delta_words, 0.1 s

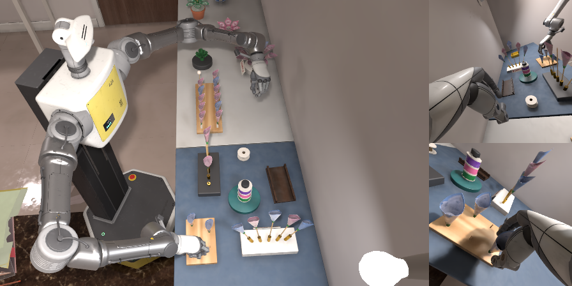R -122 1329 498, 0 100 0, 100 0 6, 47, tips 13 19 134, 26 82 135, 6 82 135, -11 43 71. L 151 1153 1149, -13 94 -31, -40 24 89, 4, tips 17 -36 122, 18 -65 124, 7 -47 80, -11 -44 71. Base. Camera 1397, -2 79 61, 100 3 0

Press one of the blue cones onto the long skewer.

R right 0 close 9t501505500i500495500m500495500r500500500 L right 0t500500500i500500500m500500500r500500500 B500500500
